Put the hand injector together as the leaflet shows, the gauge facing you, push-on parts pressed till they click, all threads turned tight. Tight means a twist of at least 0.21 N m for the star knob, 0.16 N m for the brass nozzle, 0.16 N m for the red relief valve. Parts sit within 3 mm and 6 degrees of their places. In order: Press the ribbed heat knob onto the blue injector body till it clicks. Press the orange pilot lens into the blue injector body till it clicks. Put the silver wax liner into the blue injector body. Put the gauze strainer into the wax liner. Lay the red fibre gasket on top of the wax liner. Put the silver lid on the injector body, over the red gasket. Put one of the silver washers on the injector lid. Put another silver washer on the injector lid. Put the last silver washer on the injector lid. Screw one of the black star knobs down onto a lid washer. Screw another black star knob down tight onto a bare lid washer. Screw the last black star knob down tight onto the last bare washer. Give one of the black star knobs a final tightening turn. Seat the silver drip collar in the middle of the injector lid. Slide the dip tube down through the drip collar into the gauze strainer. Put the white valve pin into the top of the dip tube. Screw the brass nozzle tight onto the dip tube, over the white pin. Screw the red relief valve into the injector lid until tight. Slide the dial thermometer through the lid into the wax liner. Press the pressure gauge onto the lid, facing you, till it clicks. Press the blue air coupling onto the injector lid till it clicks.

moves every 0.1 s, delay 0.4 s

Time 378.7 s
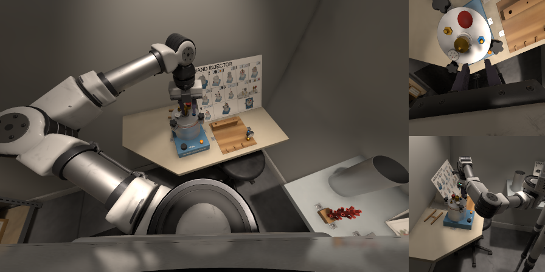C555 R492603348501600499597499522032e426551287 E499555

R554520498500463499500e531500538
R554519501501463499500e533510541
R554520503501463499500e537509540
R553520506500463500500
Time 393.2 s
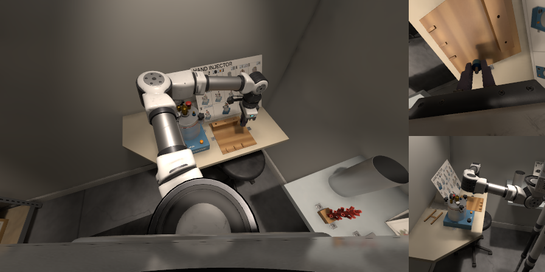C555 R547632363501600500490500599019e462560327 E499555

R450467497
R450467497
R450469497
R452473498
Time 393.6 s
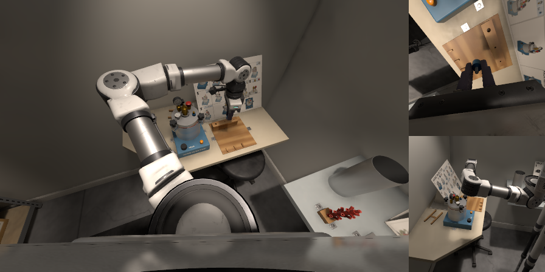C555 R525616361501600500490500599019e447553315 E499555

R455479498
R462490498
R471500498
R482511500
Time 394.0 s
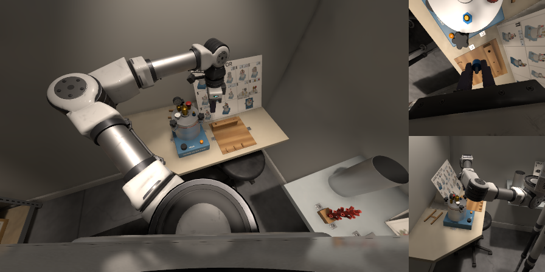C555 R505604360501600500490500599019e436549301 E499555

R489517500
R495514500
hold
hold
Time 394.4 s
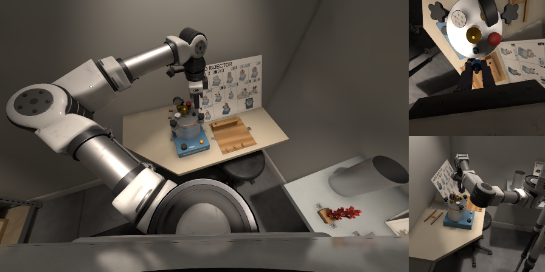C555 R492603359501600500490500599019e430550294 E499555

hold
R500501500
R501503500
R501505500
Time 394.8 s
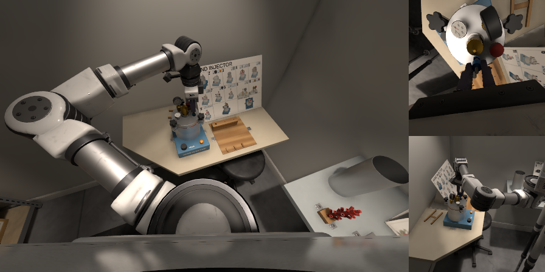C555 R491606359500600500490500599019e429551293 E499555

R501506500
R500506500
R500506500
R500506500
R500508500
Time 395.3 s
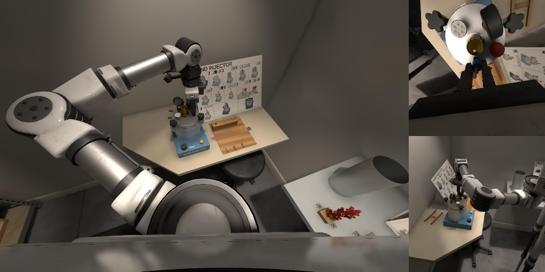C555 R491608359500600500490500599019e429552293 E499555

R500509500
R500509500
R500510500
R500512500
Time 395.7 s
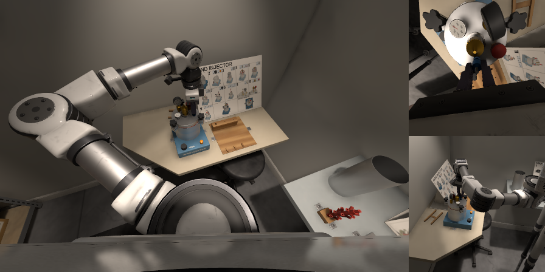C555 R491609359500600500490500599019e429553294 E499555

R499514500
R499514500
R500510500
R500509500500500501500
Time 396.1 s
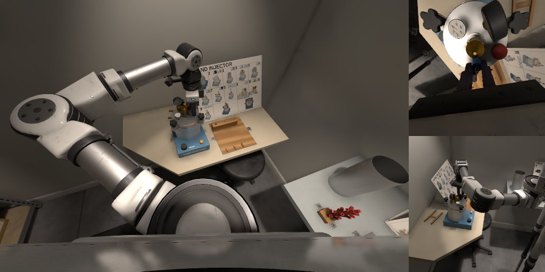C555 R491611359500600500490500599019e429553294 E499555

hold
hold
R500501501500500500500
hold
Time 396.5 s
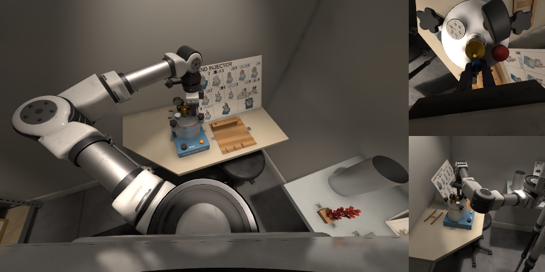C555 R491612360500600500490500599019e429554294 E499555

hold
hold
R500500500
hold
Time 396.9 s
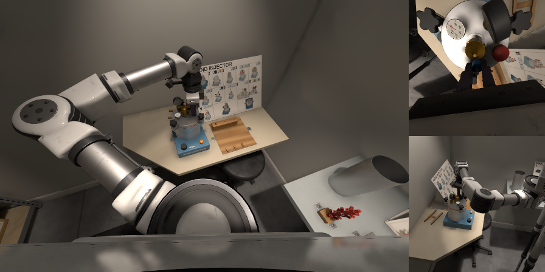C555 R491612359500600500490500599019e429554294 E499555

hold
hold
hold
R500500500500500500517
hold
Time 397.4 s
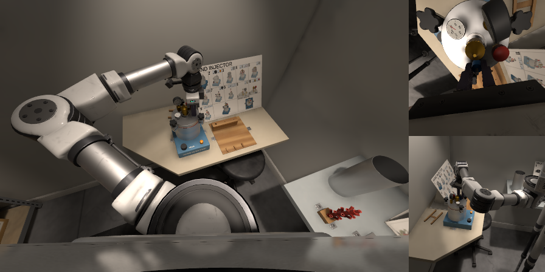C555 R491612359500600501490499599019e429554293 E499555

hold
hold
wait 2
R500495500
R500485500499500500500
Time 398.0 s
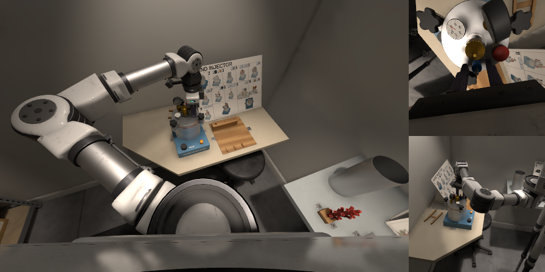C555 R491612359500600501490499599036e429554293 E499555

R500474500
R501466499
R505465496
R510469492
R517476487
R523481481
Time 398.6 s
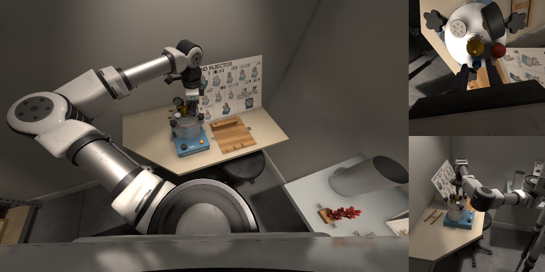C555 R491603359500600500490500599036e430549293 E499555

R528483477
R531484475
R529486477
R524489481
